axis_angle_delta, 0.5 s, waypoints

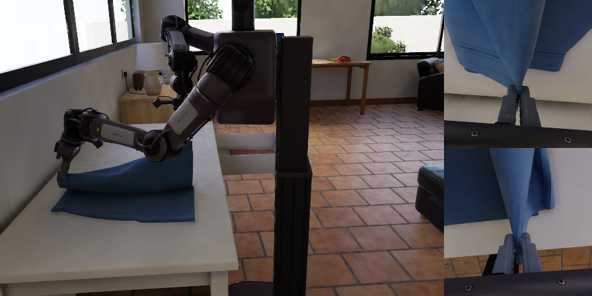R 268 -47 366, -1 0 -100, 18 -98 0, 10. L 677 63 278, 34 7 -94, -18 98 0, 5. Base. Camera -30 1231 771, 12 -94 -31, -99 -12 -2

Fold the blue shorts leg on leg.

right position: 0.0 0.0 0.0; rotation: 0.90 0.44 -0.03 0.1; gripper: 0.6
left position: 0.0 0.0 0.0; rotation: 0.88 0.04 0.47 0.1; gripper: 0.0
base: 0.0 0.0 0.0
